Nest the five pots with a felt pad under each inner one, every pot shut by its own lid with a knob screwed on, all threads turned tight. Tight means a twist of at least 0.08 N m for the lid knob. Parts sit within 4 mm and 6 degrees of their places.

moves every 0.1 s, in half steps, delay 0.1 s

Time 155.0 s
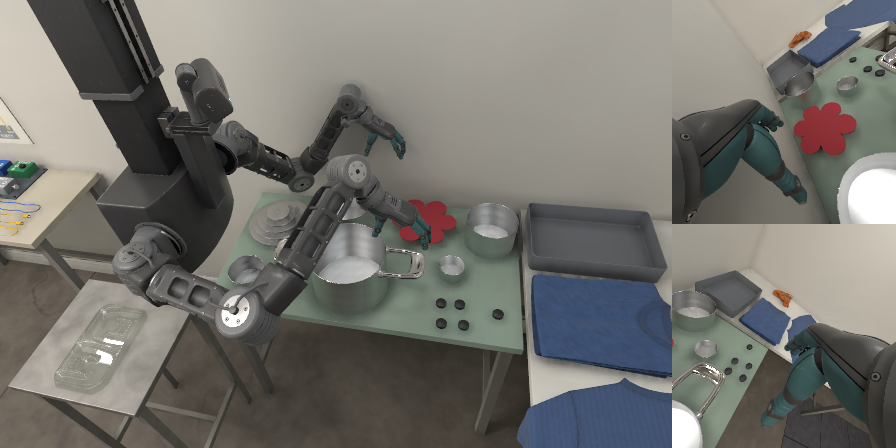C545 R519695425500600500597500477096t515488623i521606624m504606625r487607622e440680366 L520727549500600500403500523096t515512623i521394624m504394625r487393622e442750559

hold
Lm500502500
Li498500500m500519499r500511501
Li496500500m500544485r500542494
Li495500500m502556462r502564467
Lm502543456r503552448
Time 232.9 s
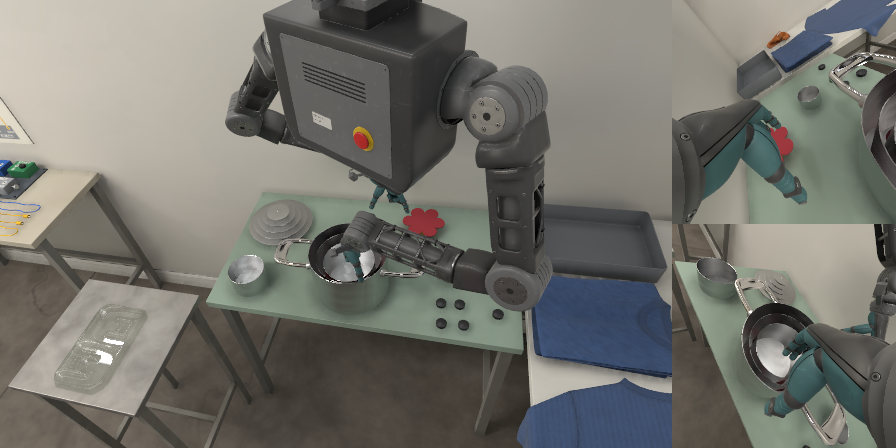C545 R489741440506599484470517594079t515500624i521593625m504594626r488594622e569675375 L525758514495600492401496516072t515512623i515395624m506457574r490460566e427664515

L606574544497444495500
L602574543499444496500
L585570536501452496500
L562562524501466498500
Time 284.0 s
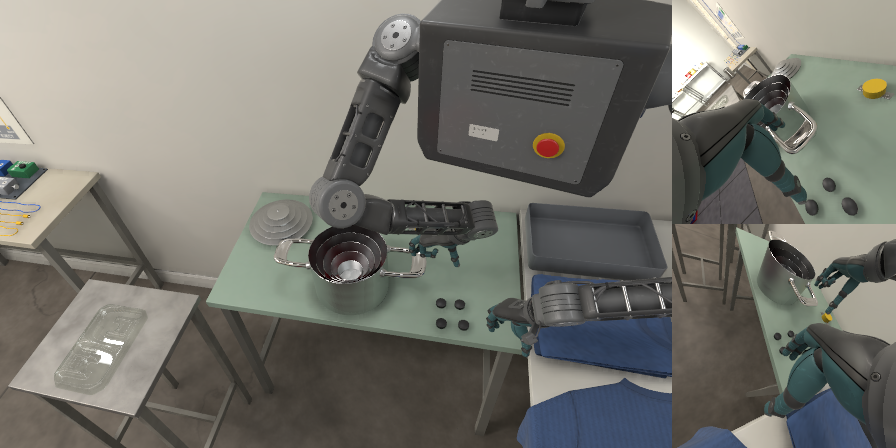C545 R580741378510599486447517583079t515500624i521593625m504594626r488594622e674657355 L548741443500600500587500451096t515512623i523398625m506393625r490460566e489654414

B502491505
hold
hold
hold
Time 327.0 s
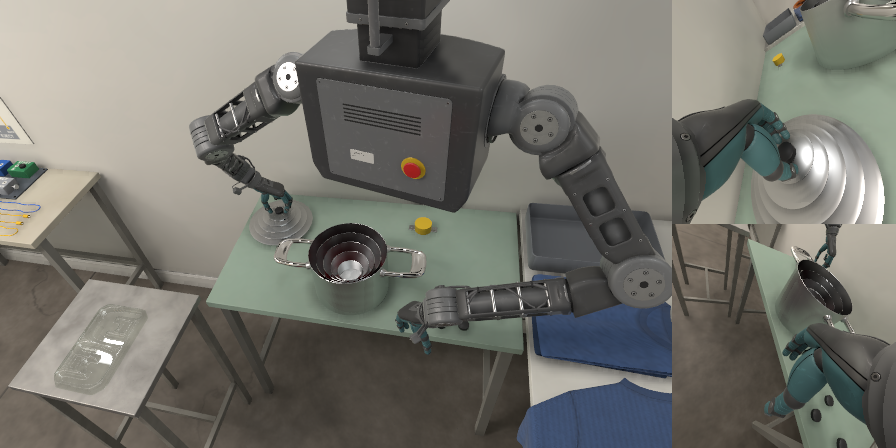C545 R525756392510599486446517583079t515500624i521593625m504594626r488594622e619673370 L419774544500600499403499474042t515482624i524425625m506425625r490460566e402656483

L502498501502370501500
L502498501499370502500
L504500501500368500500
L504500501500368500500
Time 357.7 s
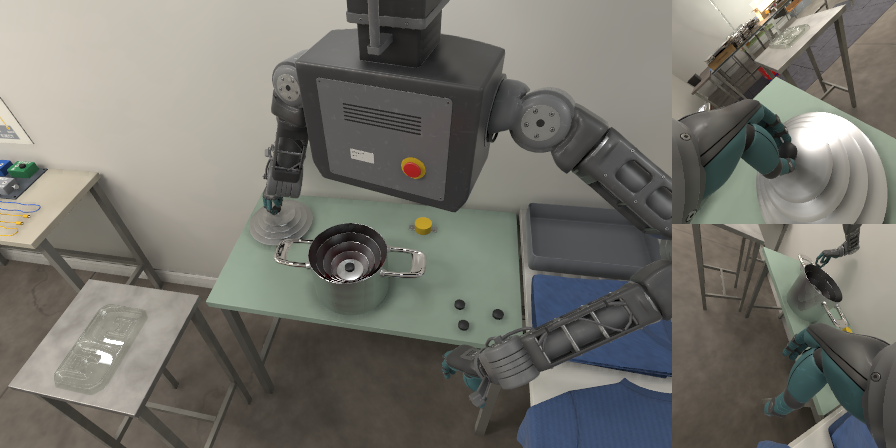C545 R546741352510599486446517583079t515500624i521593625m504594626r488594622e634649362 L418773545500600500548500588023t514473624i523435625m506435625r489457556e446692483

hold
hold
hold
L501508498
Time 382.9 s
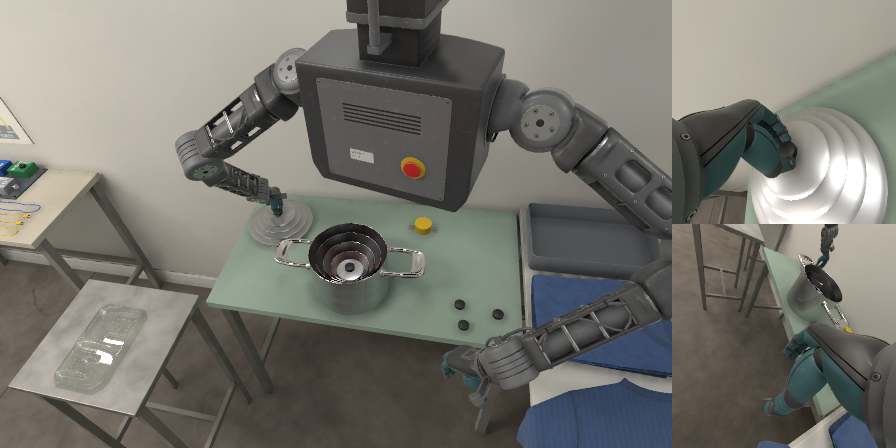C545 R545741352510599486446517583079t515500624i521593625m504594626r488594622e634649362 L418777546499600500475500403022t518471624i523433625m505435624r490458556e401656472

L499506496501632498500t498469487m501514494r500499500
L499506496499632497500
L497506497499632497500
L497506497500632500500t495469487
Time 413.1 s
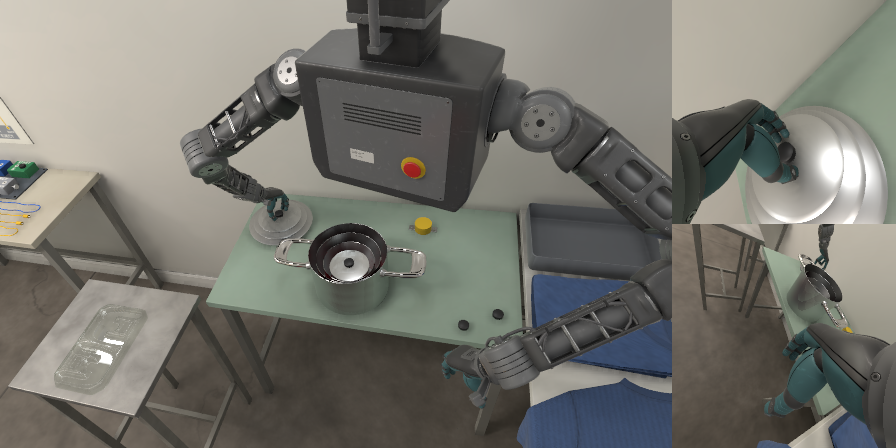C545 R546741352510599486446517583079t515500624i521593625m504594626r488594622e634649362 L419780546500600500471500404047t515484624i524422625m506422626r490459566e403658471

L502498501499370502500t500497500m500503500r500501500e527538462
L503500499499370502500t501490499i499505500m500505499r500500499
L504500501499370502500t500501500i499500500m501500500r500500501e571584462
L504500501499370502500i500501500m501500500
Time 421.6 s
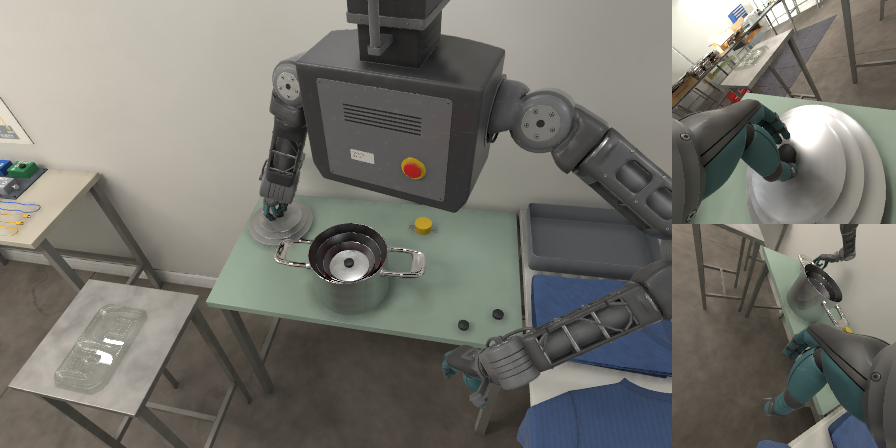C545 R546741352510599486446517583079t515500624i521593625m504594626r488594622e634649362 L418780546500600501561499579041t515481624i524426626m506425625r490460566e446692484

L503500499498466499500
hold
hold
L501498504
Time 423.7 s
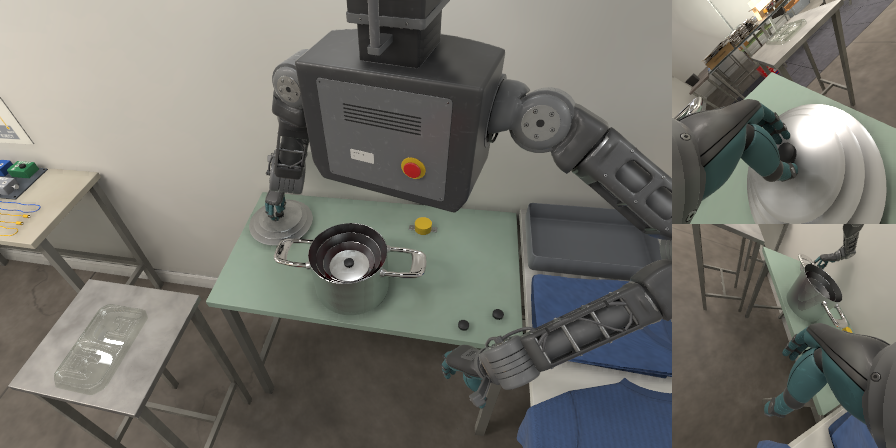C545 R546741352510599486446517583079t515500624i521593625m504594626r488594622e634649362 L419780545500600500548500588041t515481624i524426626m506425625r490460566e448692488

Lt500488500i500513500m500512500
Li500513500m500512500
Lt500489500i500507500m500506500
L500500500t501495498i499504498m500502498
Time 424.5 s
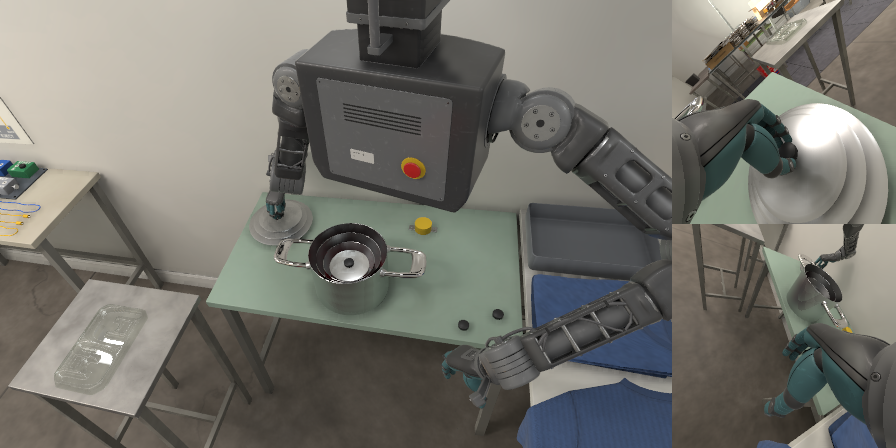C545 R546741352510599486446517583079t515500624i521593625m504594626r488594622e634649362 L420780545500600500548500588023t515473624i524435626m506434625r490460563e448692487

Lr500500497
hold
L500502500r500500497
L500502500500508500500
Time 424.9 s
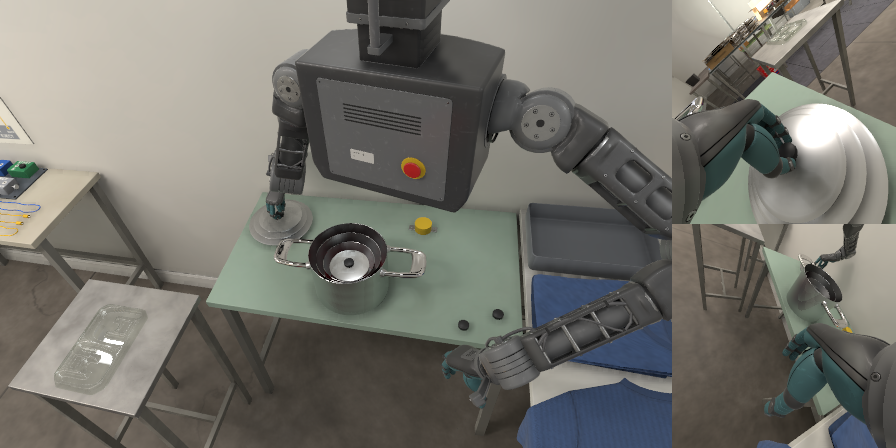C545 R546741352510599486446517583079t515500624i521593625m504594626r488594622e634649362 L420780545500600500548500588023t515473624i524435626m506435625r490460560e448692487

L500504500500550500500
L502506501500596500500r500499498
L503506497500624500500e432482411
L503506497501630498500
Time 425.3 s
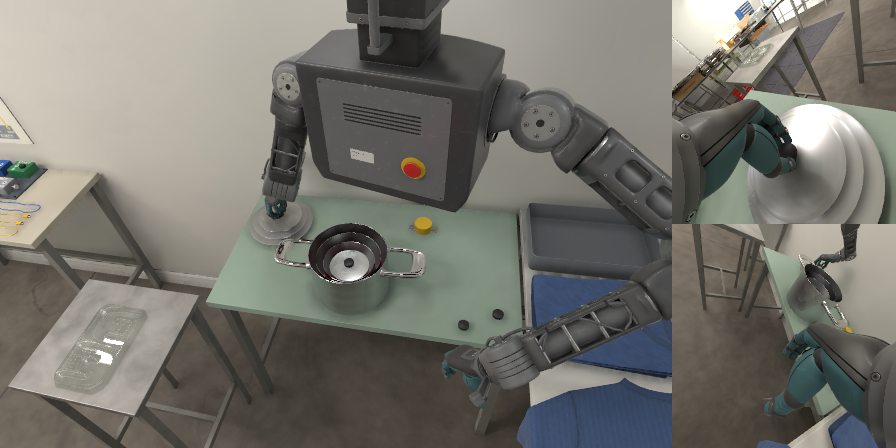C545 R546741352510599486446517583079t515500624i521593625m504594626r488594622e634649362 L419780546500600500586500551023t515473624i524435626m505435625r490459557e442691477

L503506497501632498500r500499499
L503506497501632498500e399436440
L504506495501632498500
L504506495501630498500t502472490r500499499e396412484
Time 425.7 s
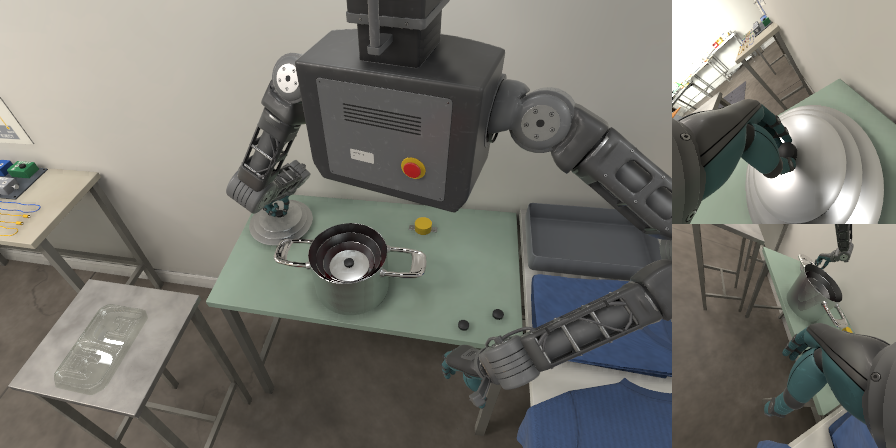C545 R546741352510599486446517583079t515500624i521593625m504594626r488594622e634649362 L419780546499600500593501464023t515473624i524435626m505435625r490458556e422679464

L504506495501630498500
L504506493499630497500
L504506493499632497500e435424538
L504506493499632497500e456444540
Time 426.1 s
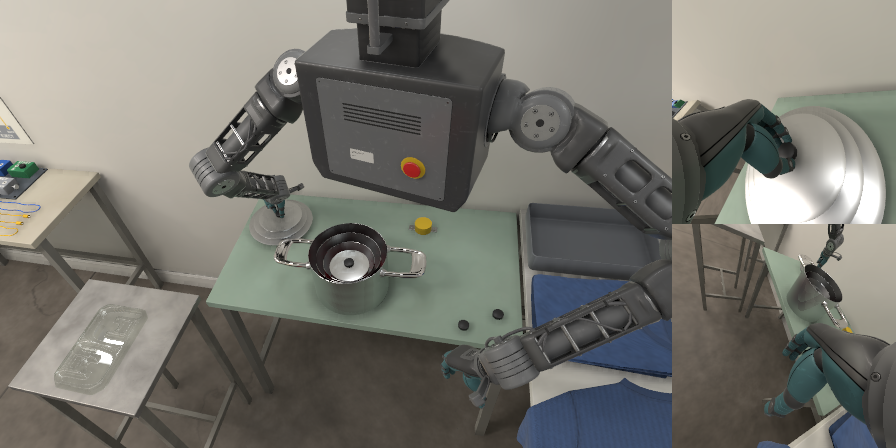C545 R545741352510599486446517583079t515500624i521593625m504594626r488594622e634649362 L419780547499600501530501405023t514473624i524436626m505435625r490457556e406663467

L502506494499632497500
L502506494499630497500
L500506494501630498500
L499506496501630498500
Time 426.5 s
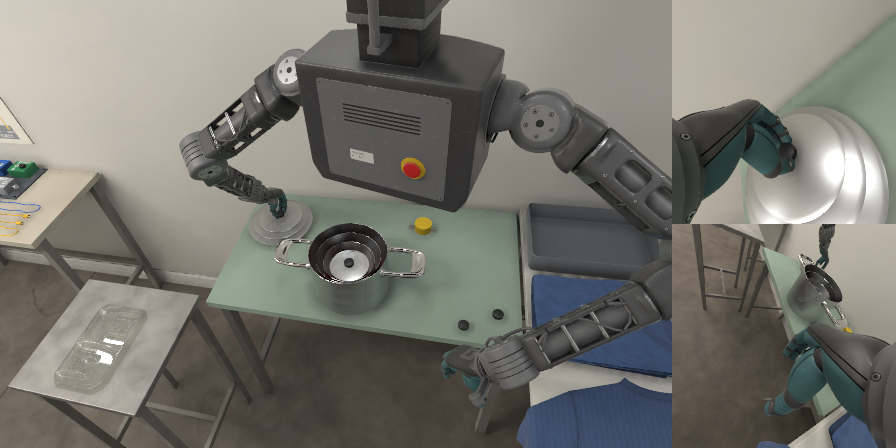C545 R545741352510599486446517583079t515500624i521593625m504594626r488594622e634649362 L419780546499600501444500417023t514473624i524436626m505435625r490457556e403660474

L499506496499632497500
L499506497498632499500
L499506497500632500500
L499506497500630500500
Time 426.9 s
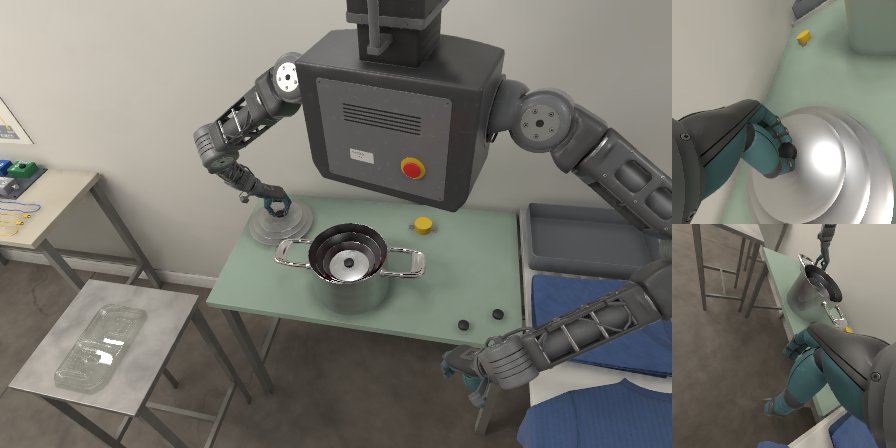C545 R545741352510599486446517583079t515500624i521593625m504594626r488594622e634649362 L419780546500600501400500492023t514473624i524436626m505435625r490457556e409664492

L499506497498630499500
L500506500498632499500
L500506500500632500500
L500504500500624500500t503479493i498512496m500510496
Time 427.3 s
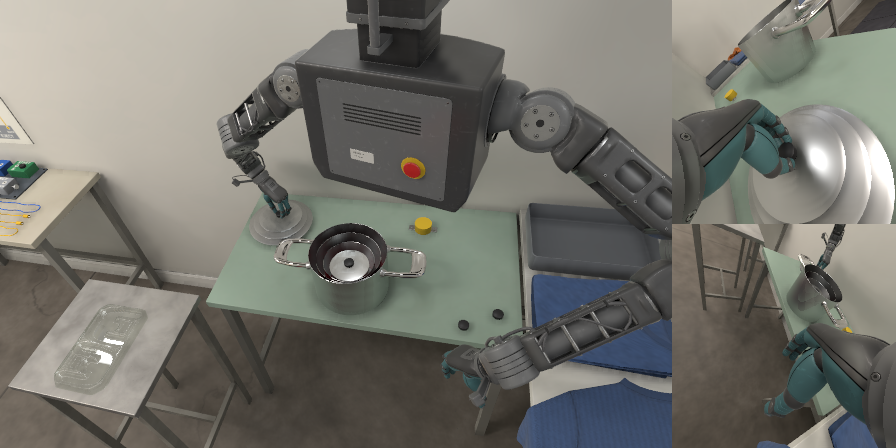C545 R546741352510599486446517583079t515500624i521593625m504594626r488594622e634649362 L419780546500600501431500573023t514473624i524436626m505435625r490457556e420667509

L500504500500582500500t501493498i499504499m500503499
L500502500t500501500i500499500m500499500
Lt499503500i500497500m500497500
L500500500499492502500t500504500i500495500m500495500
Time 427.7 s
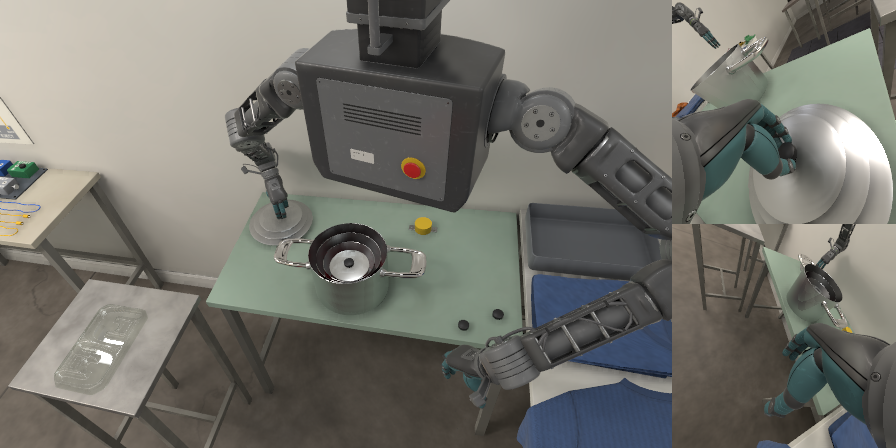C545 R546741352510599486446517583079t515500624i521593625m504594626r488594622e634649362 L419780546500600500461500592027t514475624i524434626m505433625r490457556e421667512

L501500498499450502500t501508500i500489499m500490500r500502504e495508482
L501500498499404502500i500492499m501493500r500503506
L497502495499376502500t501503501i500495500m501496500r500503507
L501500498500370500500m501500500r500501506
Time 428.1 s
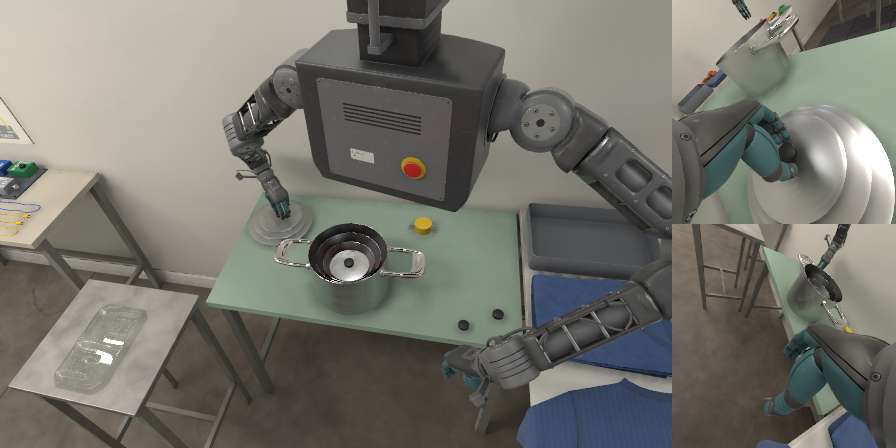C545 R546741352510599486446517583079t515500624i521593625m504594626r488594622e634649362 L419780546499600500420500560043t515482624i524425625m506425625r490460561e418667506

L500498500500370500500t500499500i500501500r500500504
L500498500500370500500r500499503
L500498500500368500500
L502500501500368500500e458476394
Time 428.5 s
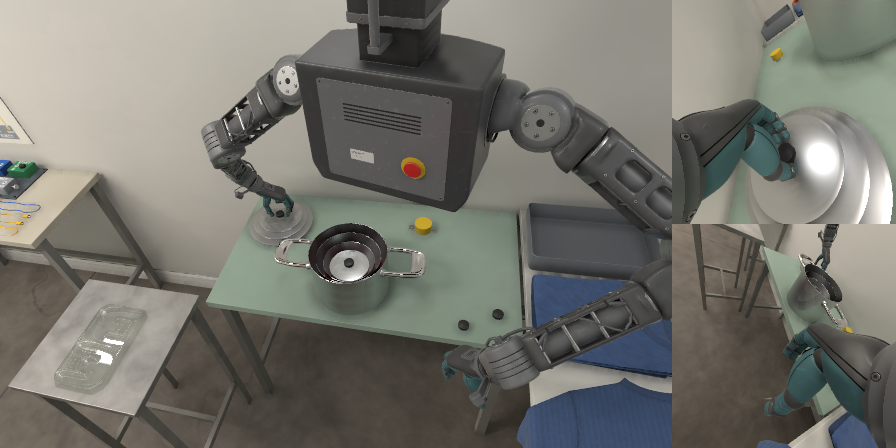C545 R546741352510599486446517583079t515500624i521593625m504594626r488594622e634649362 L419780546500600499403500475041t515481624i524426625m506425625r490460566e407663489

L500500500499368502500
L502498501501370503500
L502498501501370503500
L502500501502370501500
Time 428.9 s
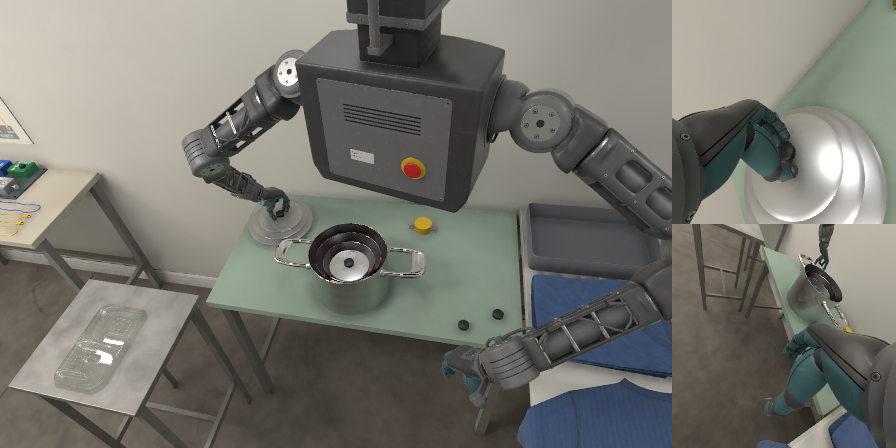C545 R546741352510599486446517583079t515500624i521593625m504594626r488594622e634649362 L419780546500600499459499409041t515481624i524426625m506425625r490459566e403658473

L504500501502368501500
L504500501499368502500e525536468
L503500499499370502500
L502500501499370502500e567578469
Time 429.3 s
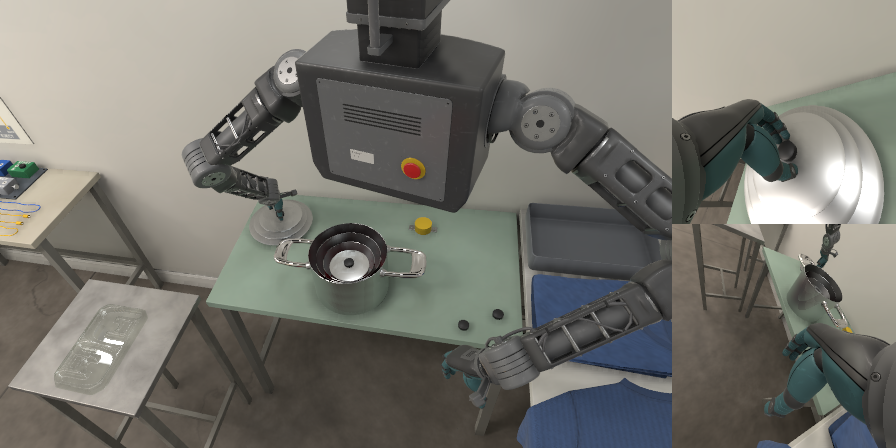C545 R546741352510599486446517583079t515500624i521593625m504594626r488594622e634649362 L419780546500600500546500411041t515481624i524426625m506425625r490459566e407665466

L503500499499370502500
L505498504499370502500e598592502
L503500503499370502500
L501500503499370502500e605576546
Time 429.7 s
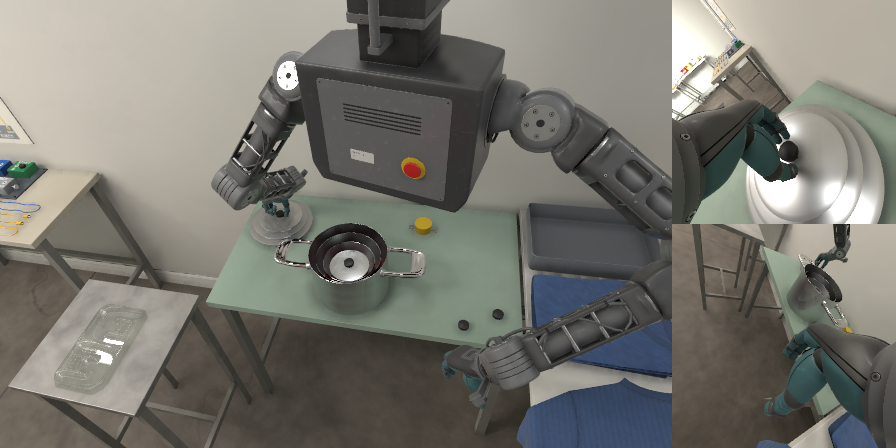C545 R546741352510599486446517583079t515500624i521593625m504594626r488594622e634649362 L419780546500600501598500481041t515481624i524426625m506425625r490459566e425682465

L501500503497370501500
L501498503497370501500
L501498503499370502500
L502500501499378502500e561514591
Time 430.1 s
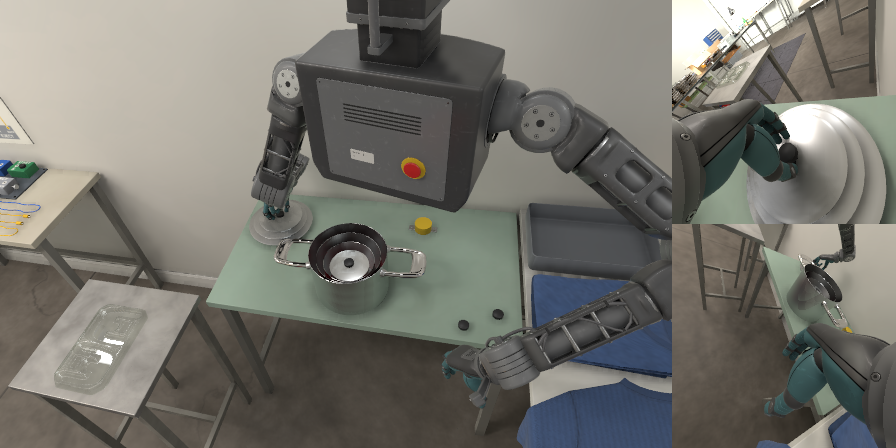C545 R546741352510599486446517583079t515500624i521593625m504594626r488594622e634649362 L419780545500600501576499565041t515481624i524426625m506425625r490459566e444692479

L502500501497420501500
L499498502498466499500
hold
hold
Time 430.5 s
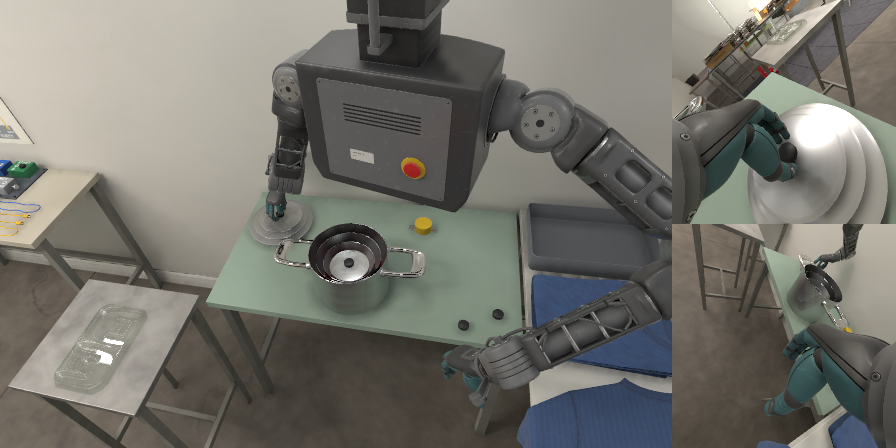C545 R546741352510599486446517583079t515500624i521593625m504594626r488594622e634649362 L420780545500600500548500588041t515481624i524426625m506425625r490459566e448692487

hold
hold
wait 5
L502500501t500488500i500511500m500512500
L502498501
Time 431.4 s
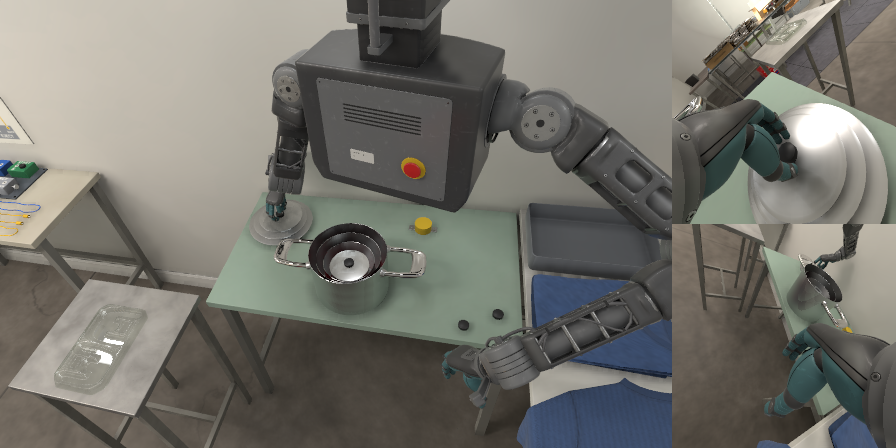C545 R546741352510599486446517583079t515500624i521593625m504594626r488594622e634649362 L420780545500600500549500587041t515481624i524426625m506425625r490459566e448692487

Lt500489500i500512500m500513500
L500500500t500500499i500501500m500501500
L500502500t501489497i499504498m500505497r500500499
L499504502500508500500t502477493i498509497m499509495r500500497
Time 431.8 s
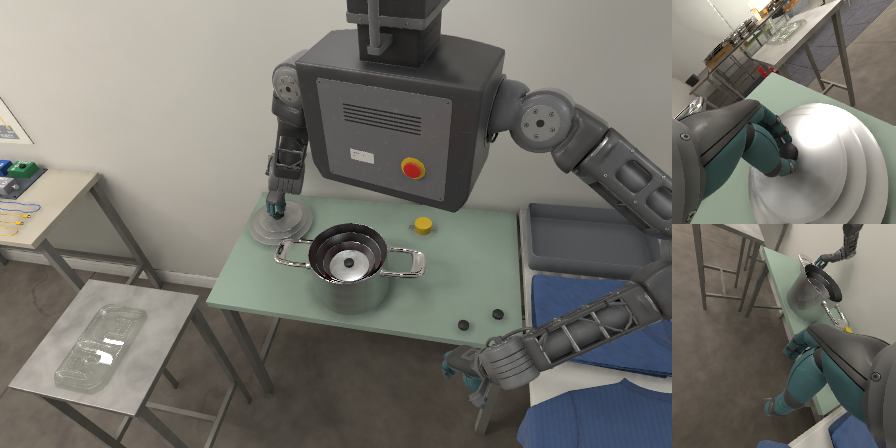C545 R546741352510599486446517583079t515500624i521593625m504594626r488594622e634649362 L420780545500600500549500587026t515475624i524434626m507434626r490459566e448692487

L499504502500546500500t503470490i498513496m499513494
L500504500500590500500t503472490i498513496r500500497
L501504496500616500500i498515495m500515494r500500497
L503504497500622500500e422470416
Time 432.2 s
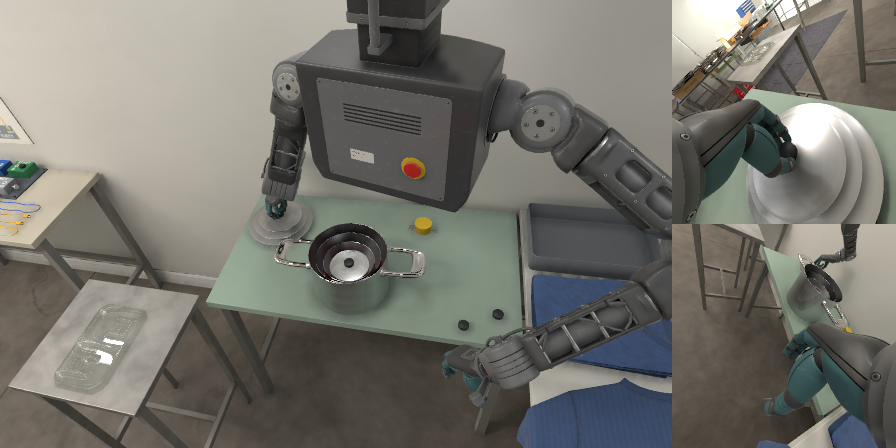C545 R546741352510599486446517583079t515500624i521593625m504594626r488594622e634649362 L419780546500600500585500553023t515472624i524434625m506434625r490459562e442691477

L503504497500624500500r500500497
L503504497501624498500
L504504495501622498500r500499497e403430456
L504504495501622498500
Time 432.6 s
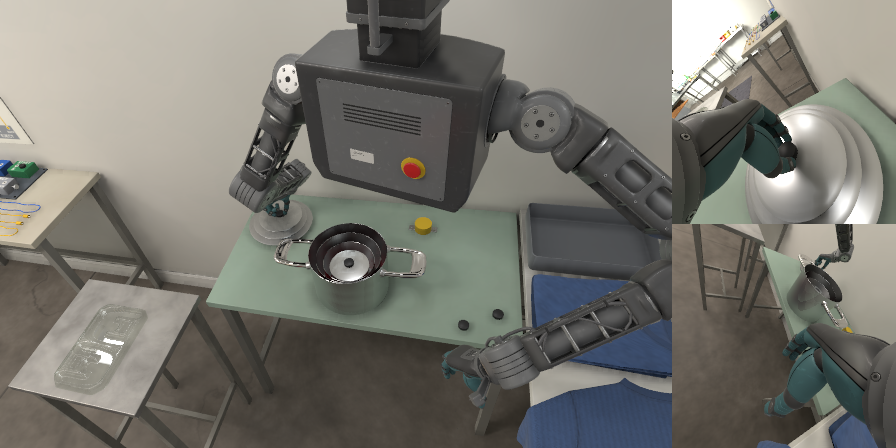C545 R546741352510599486446517583079t515500624i521593625m504594626r488594622e634649362 L419780546499600500596501472023t516472624i524434625m507435625r490459559e424681465

L504504495499622497500
L503504497499624497500r500499498e415416517
L503504497501624498500
L501504496501624496500
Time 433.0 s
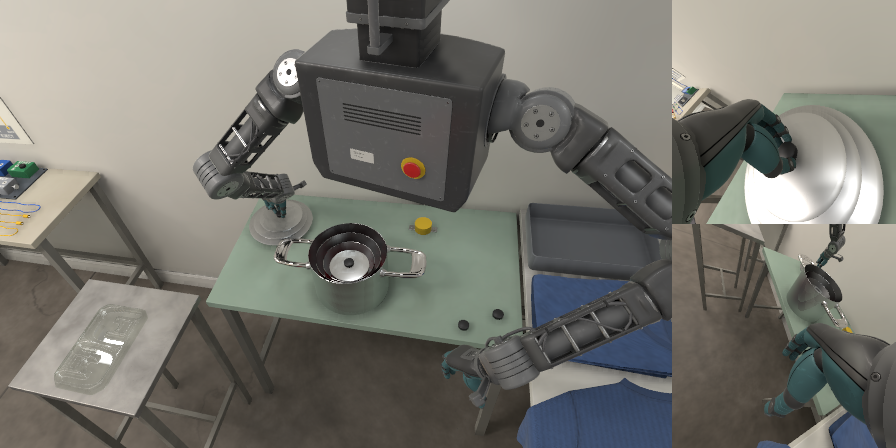C545 R545741352510599486446517583079t515500624i521593625m504594626r488594622e634649362 L419780546499600500543501409023t516473624i524435625m507435625r490458556e407665467

L501504496501622496500
L501504496499622497500
L499504496500624500500t499472490m499513495r500499500
L499504497500624500500e512516542
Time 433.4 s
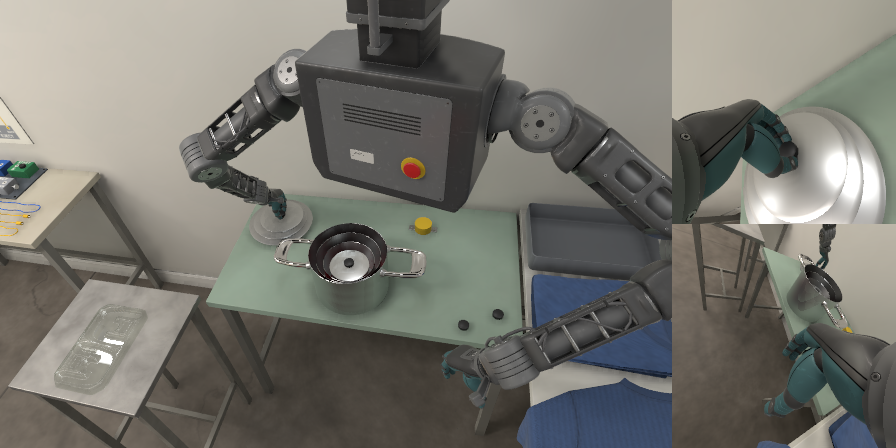C545 R545741352510599486446517583079t515500624i521593625m504594626r488594622e634649362 L420780546499600500461500408022t520473624i524434625m506436625r490457556e403659473

L499504497501624498500
L498504499501624498500t495473490m500511495
L497504501501624498500
L496506501501624498500t491473490m501510496
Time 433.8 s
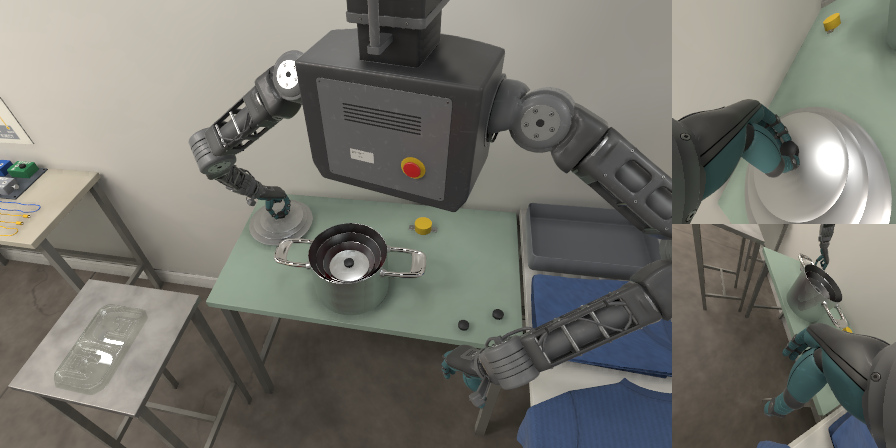C545 R545741352510599486446517583079t515500624i521593625m504594626r488594622e634649362 L419780546500600501405500468022t522472624i524434625m505437624r490457556e407663486

L497506501500624500500
L497506501500616500500
L498506499498578499500t490473490
L498506499498534499500
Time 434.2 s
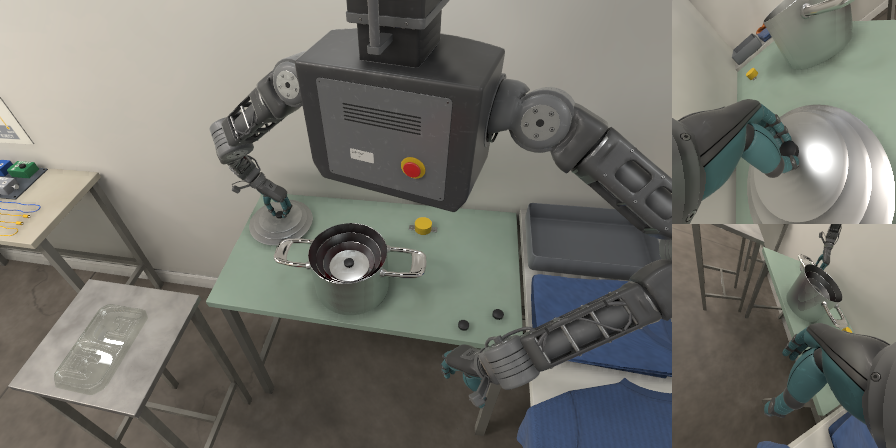C545 R546741352510599486446517583079t515500624i521593625m504594626r488594622e634649362 L419780547500600500408500539022t520472624i524434625m506436625r490457556e416667503

hold
L503506499500502500500
hold
hold
L503496499t495472489m499514494
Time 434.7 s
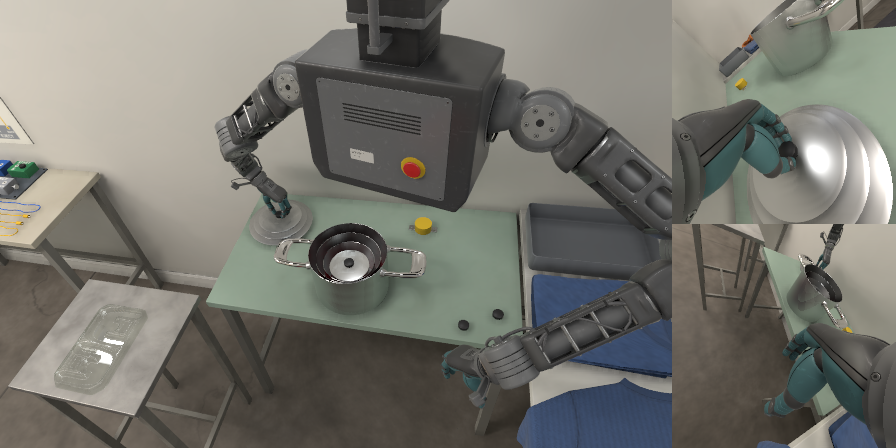C545 R545741352510599486446517583079t515500624i521593625m504594626r488594622e634649362 L418780546500600500409500542023t516472624i524434625m506435625r490457556e417667504

L503482499
L503468499
L499454504t506473491m500518493
L497450501t509473491m500519492
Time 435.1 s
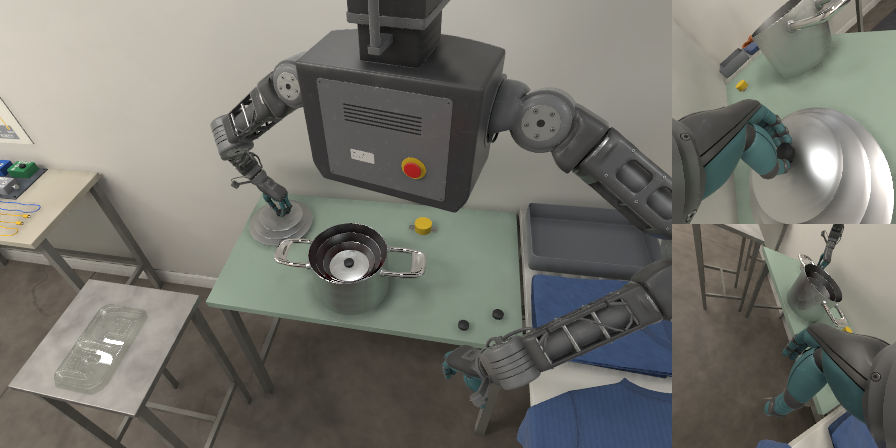C545 R546741352510599486446517583079t515500624i521593625m504594626r488594622e634649362 L419776546500600500410500543021t504471622i524437625m506432626r490457556e411662502

L500454500t511473491e466460489
L502470501
Lt510472490
hold
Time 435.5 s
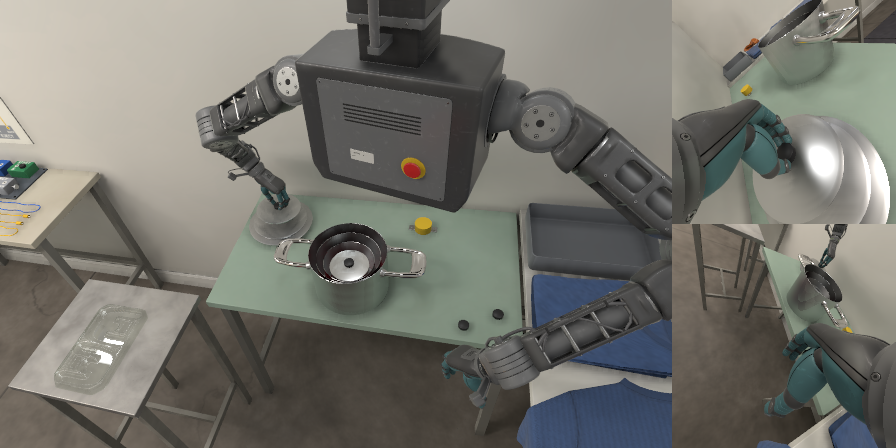C545 R546741352510599486446517583079t515500624i521593625m504594626r488594622e634649362 L419769546500600500410500543022t508472623i524437625m507433626r490457556e406656500

L500500500
Lt508470490
hold
R500492500e500492500 L500492500e500492500
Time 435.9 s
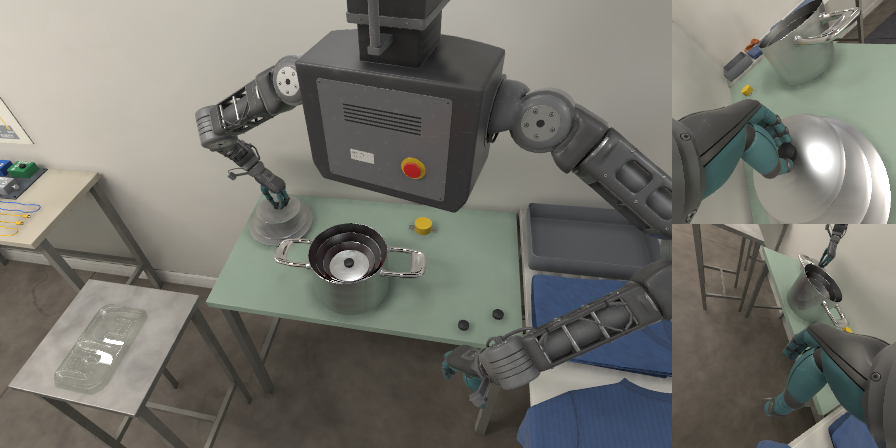C545 R546741352510599486446517583079t515500624i521593625m504594626r488594622e634649362 L419769546500600500410500543023t512473624i524436625m507434625r490457556e406656500

R500478500e500478500 L500476500e500476500
R500460500e500460500 L497458501e498458499
R499448502e503452499 L497446501t505469488i497514495m498515493e496448499
R500444500e503448499 L500442500e492442499
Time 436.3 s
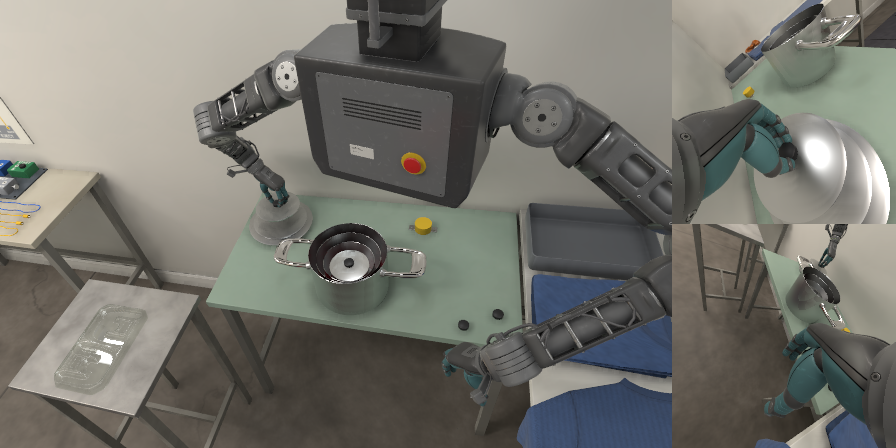C545 R546735352510599486446517583079t515500624i521593625m504594626r488594622e634643362 L419763546500600500410500543023t514473625i524436625m507435625r490457556e406649500

R500450500e502452501 L500448500e496448501
R500458500e500456500 L500456500e502458501
R499472502e496464501 L500470500e510472501
hold
